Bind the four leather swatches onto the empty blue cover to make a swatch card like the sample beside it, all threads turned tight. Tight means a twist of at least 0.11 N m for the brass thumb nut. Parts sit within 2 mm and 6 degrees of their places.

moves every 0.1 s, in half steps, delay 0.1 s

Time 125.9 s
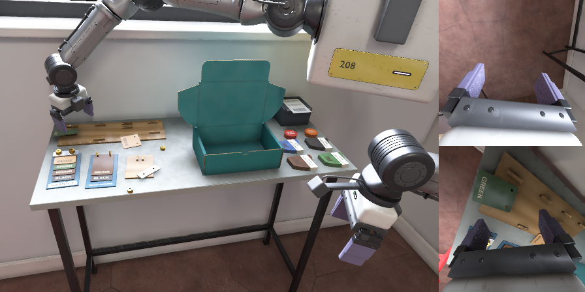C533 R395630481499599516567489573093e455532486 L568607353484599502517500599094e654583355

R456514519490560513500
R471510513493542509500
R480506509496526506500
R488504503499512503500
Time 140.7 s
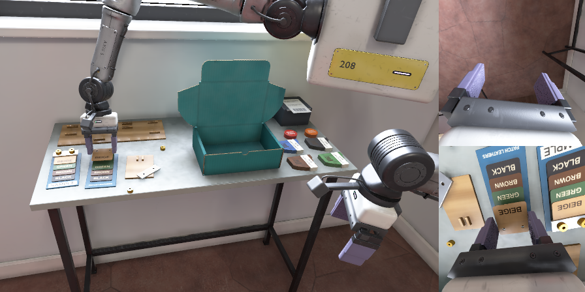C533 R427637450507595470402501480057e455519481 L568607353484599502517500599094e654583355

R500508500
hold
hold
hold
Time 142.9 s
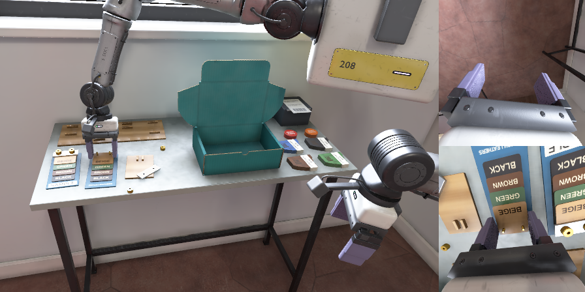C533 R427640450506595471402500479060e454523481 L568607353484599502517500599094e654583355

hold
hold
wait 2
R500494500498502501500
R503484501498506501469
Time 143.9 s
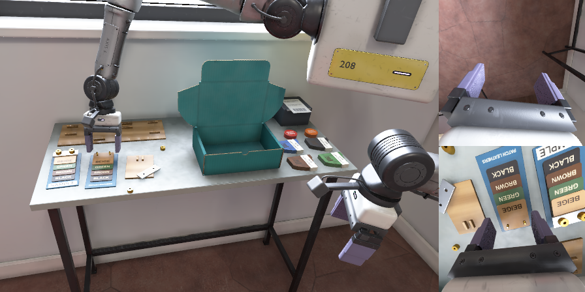C533 R429634450500595468400497491065e456515483 L568607353484599502517500599094e654583355

R570458485492554506500
R584480477490558502500e521498565
R592506465490556498500e508532549
R585524455493552494500e494556522
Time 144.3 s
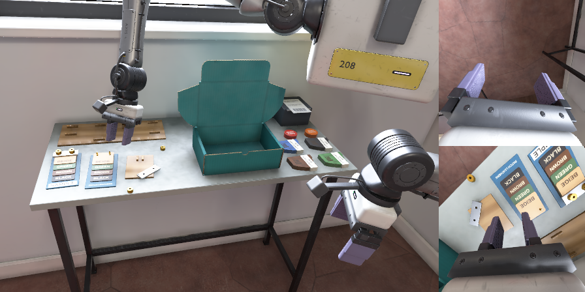C533 R445625446481592466406494535037e461510496 L568607353484599503517500599094e654583355

R570532455497544493500
R553532460498534494500
R534526472498524496500
R518516481498514496500
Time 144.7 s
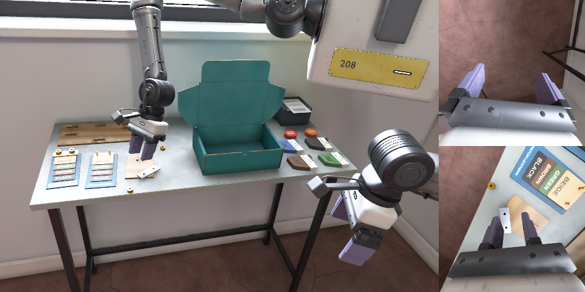C533 R458631438476592470419499559037e459520495 L568607353484599502517500599094e654583355

R509508490
R501502497500502500500
R500500500
hold
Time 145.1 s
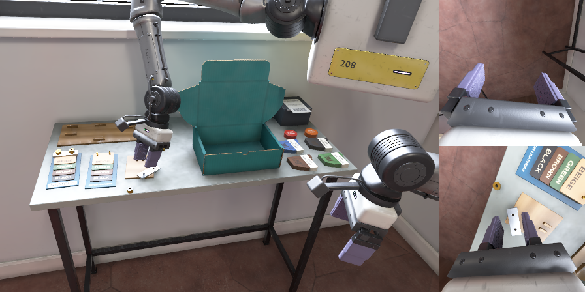C533 R460633435475592471424500565037e458523493 L568607353484599502517500599094e654583355

hold
R500504500501500497500
R500510500503500497500
R500518500505500496500
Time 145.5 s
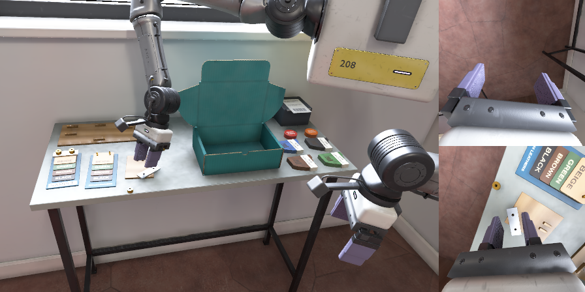C533 R461634435477593472424500565037e457524493 L568607353484599502517500599094e654583355

R500524500507500495500
R500526500507500495500
R500524500505500496500
R500520500
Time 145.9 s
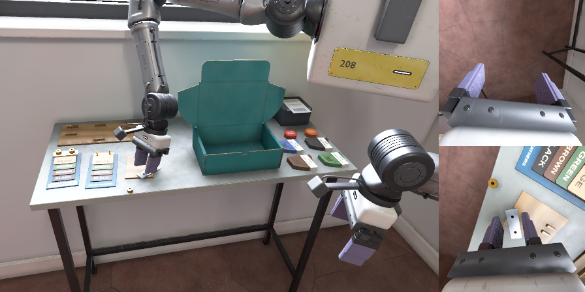C533 R461639435480595476424500565037e456528490 L568607353484599502517500599094e654583355

R501516502
R501512502
R500508500
hold
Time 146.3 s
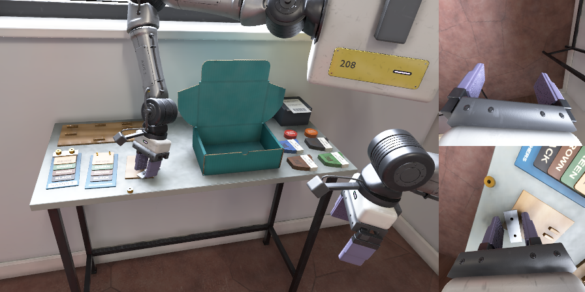C533 R461642435480595476424500565037e456529489 L568607353484599502517500599094e654583355

hold
R500500500500500500475
hold
hold
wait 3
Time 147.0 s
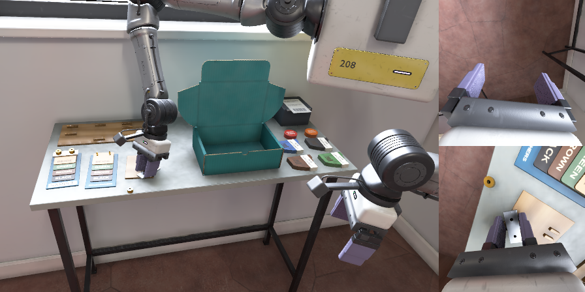C533 R461642435480595476424500565024e456530489 L568607353484599502517500599094e654583355

hold
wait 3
R498496501
R494490502502502499500
R483480507502510499500
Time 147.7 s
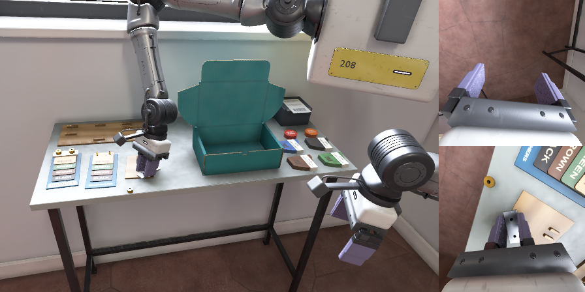C533 R460642436480595476424500565023e456529489 L568607353484599502517500599094e654583355

R469470513504518500500
R449464524504526500500
R433462531504534500500
R414468539503544501500
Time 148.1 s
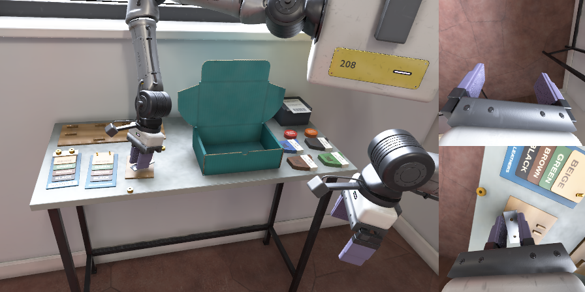C533 R452635439477596482435498576023e458522493 L568607353484599502517500599094e654583355

R403476544501550502500
R403488544496548502500
R414498539496542502500
R433506531496532502500
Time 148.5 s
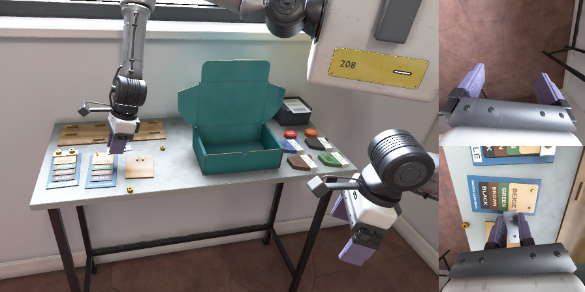C533 R435631447472596490461499592023e459518495 L568607353484599502517500599094e654583355

R450510521496522502500
R471510513498514501500
R487506506
R496502502500502500500
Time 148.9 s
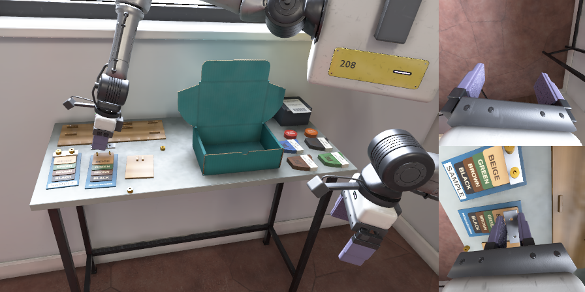C533 R423633452470595493479501598023e458520493 L568607353484599502517500599094e654583355

hold
hold
R502510499
R502520499
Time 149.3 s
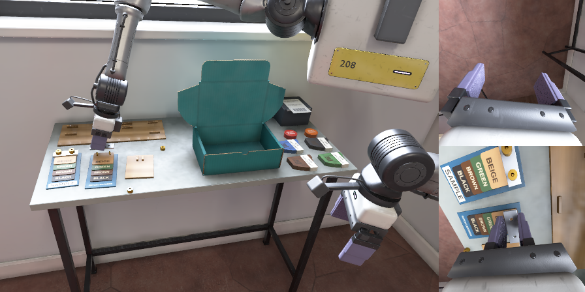C533 R423633452470595493479501598023e458520493 L568607353484599502517500599094e654583355

R502520499
R500512500
R500508500
R500508500
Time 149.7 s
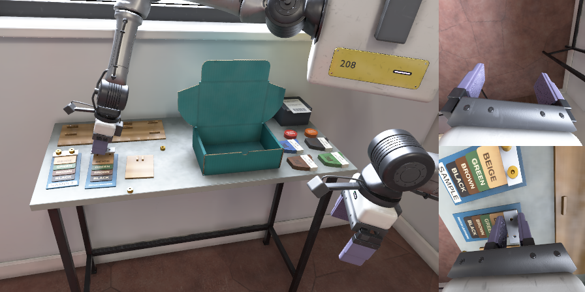C533 R423637452470595493479501598023e457523492 L568607353484599502517500599094e654583355

R500508500
R500506500
R500504500
hold
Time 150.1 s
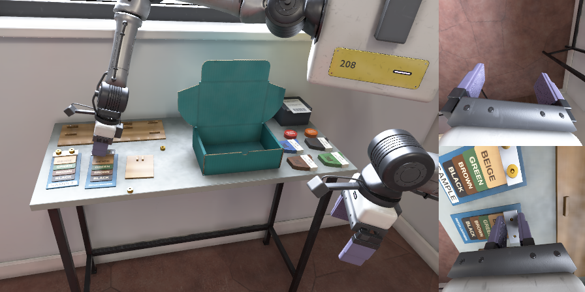C533 R423638452470595493479501598023e457524492 L568607353484599502517500599094e654583355

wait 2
R500500500
R502504499
R500506500501500502500
R497504499
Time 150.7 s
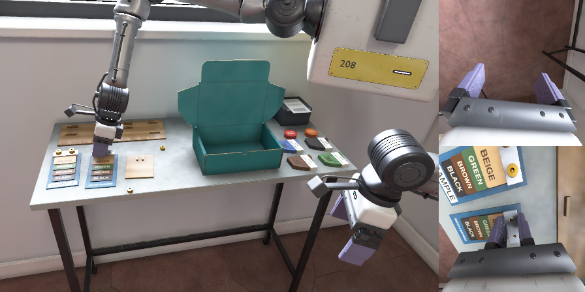C533 R423639452470595493479500598023e457524491 L568607353484599502517500599094e654583355

R496502502
R499502503
R501502502
R502504499
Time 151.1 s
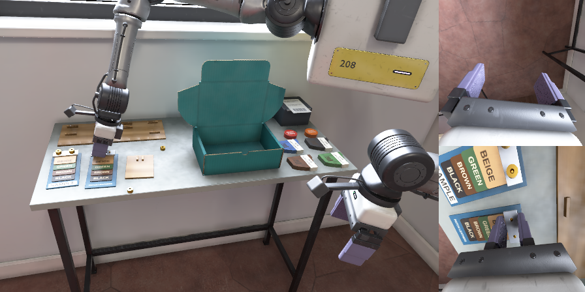C533 R423639452470595493479500598023e457524491 L568607353484599502517500599094e654583355

R501504497
R502504499
hold
R502506499
hold
R502500499
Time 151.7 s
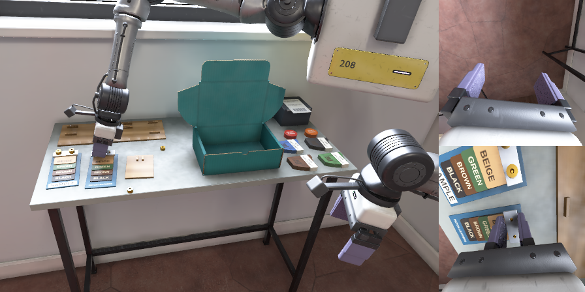C533 R423639452470595493479500598023e457524491 L568607353484599502517500599094e654583355

hold
hold
R500500500 L500500500
hold
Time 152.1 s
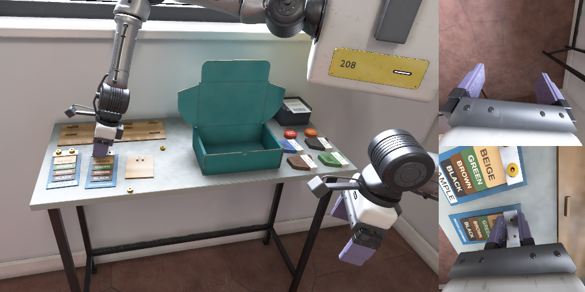C533 R423639452469595493479500598023e457524491 L568607353484599502517500599094e654583355

hold
R500500500500500500510
hold
hold
hold
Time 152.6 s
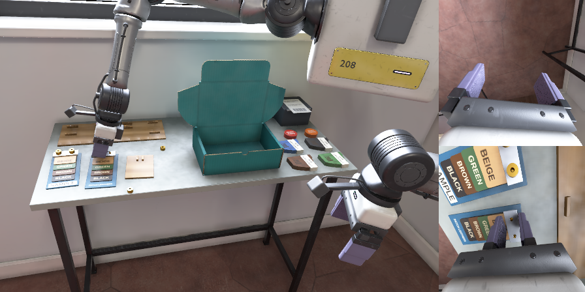C533 R423639452469595493479500598031e457524491 L568607353484599502517500599094e654583355

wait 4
R501500502
hold
hold
hold
R500496500502498499500
R503490497504494498494
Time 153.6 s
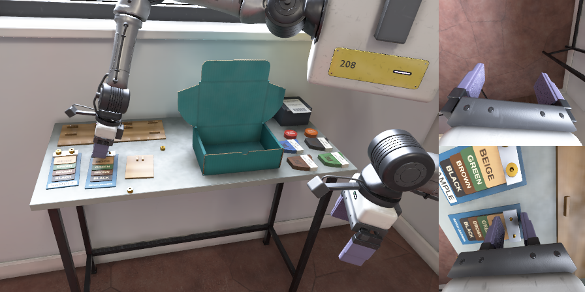C533 R423639452469595493479500598033e457524491 L568607353484599502517500599094e654583355

R509482490506482499500
R516478482510468498500
R524472470516452497500
R532470462520438496500
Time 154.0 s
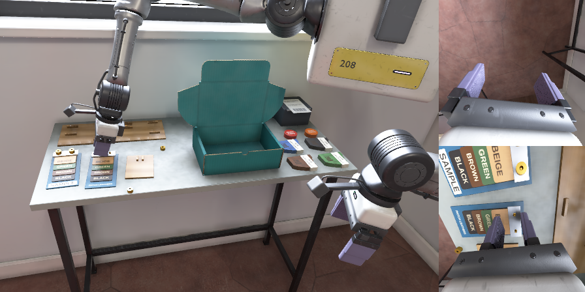C533 R426635450472596494462495593027e457521492 L568607353484599502517500599094e654583355

R539474453521426498500
R543482449521420498500
R548492445520418496500
R549500442519416494500
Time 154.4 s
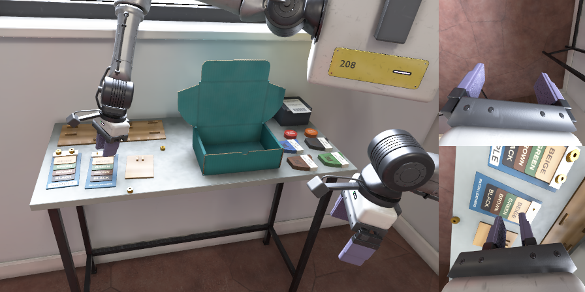C533 R433630441476597495424484564027e457520491 L568607353484599502517500599094e654583355

R549506442518416492500
R548512445518416490500
R547516447516418487500
R544520451513424484500
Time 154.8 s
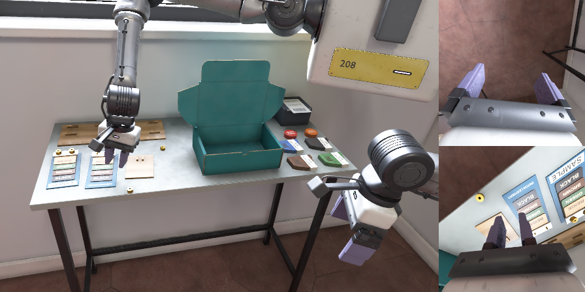C533 R445631427486599496401486497027e455528485 L568607353484599502517500599094e654583355

R537518458509434485500
R530516468507446486500
R519512479506462489500
R512508486503476492500
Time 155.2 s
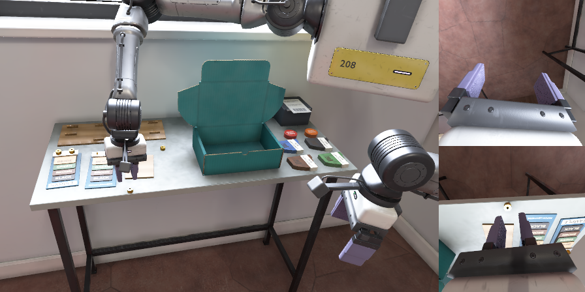C533 R452635419498600499411498454027e454536481 L568607353484599502517500599094e654583355

R506504493
hold
R500500500500500500500
hold
hold
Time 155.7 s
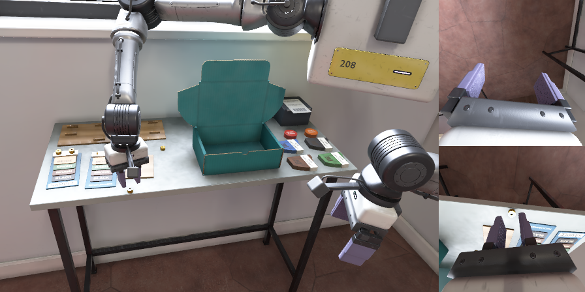C533 R454636418500600500415501447027e454538481 L568607353484599502517500599094e654583355

R499504503
R499508503
R499516503
R500522500
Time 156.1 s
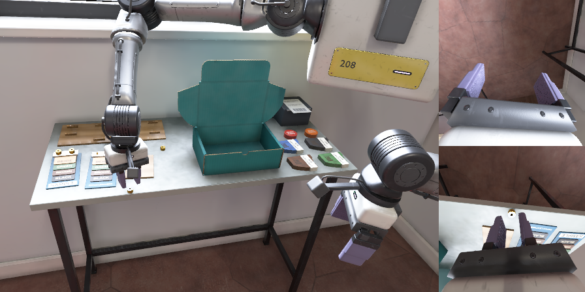C533 R453637418500600500415500447027e454538481 L568607353484599502517500599094e654583355

R500526500
R500524500
R501520502
R500516500
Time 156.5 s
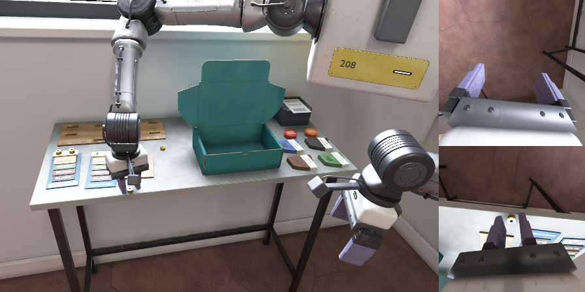C533 R453643418500600500415501447027e454542479 L568607353484599502517500599094e654583355

R500512500
R500506500
R500502500
hold
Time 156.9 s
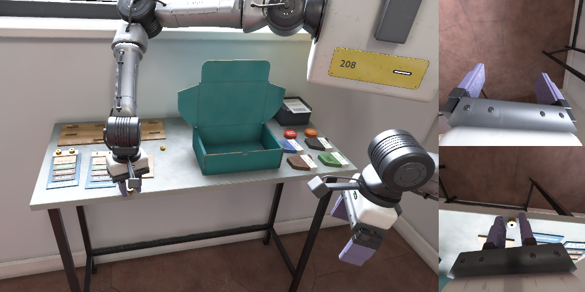C533 R453644418500600500415500447027e454543479 L568607353484599502517500599094e654583355

R499500498500500500473
hold
R500500500
hold
hold
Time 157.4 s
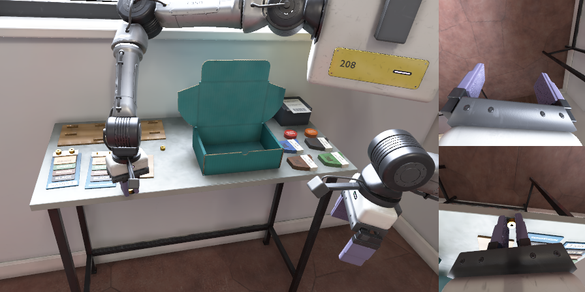C533 R453644418500600500415500447016e454543479 L568607353484599502517500599094e654583355

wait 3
R500496500
R499490503499496503500
R493482509497484503500
R486476519498472505500
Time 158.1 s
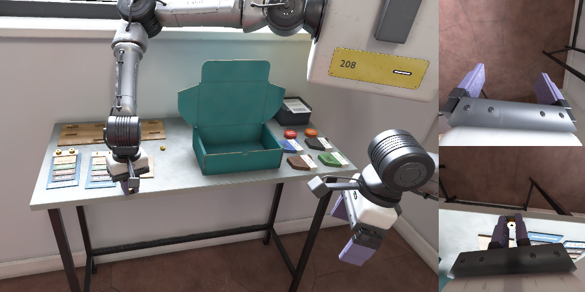C533 R453643418500600500416500446015e454542479 L568607353484599502517500599094e654583355

R480470528499456509500
R473468540500440511500
R466470552502426510500
R461474560505418511500
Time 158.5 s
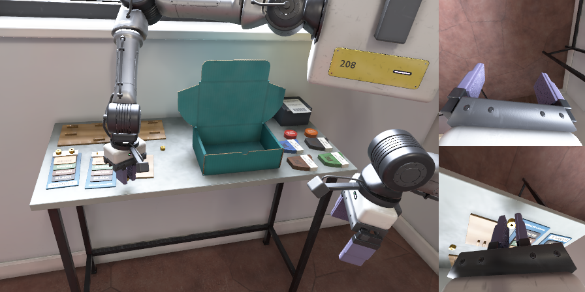C533 R448637425493600498442494419015e455530484 L568607353484599502517500599094e654583355

R458480564508414508500e508450523
R458486564508414503500e508460518
R460492563508416499500e507466517
R464498563511418495500
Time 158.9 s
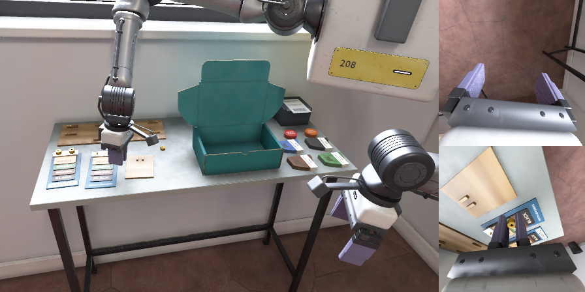C533 R440633437490599497494496400015e456523488 L568607353484599502517500599094e654583355

R465504556508426494500
R469512550507432491500
R476514541505444491500
R484512529501460493500
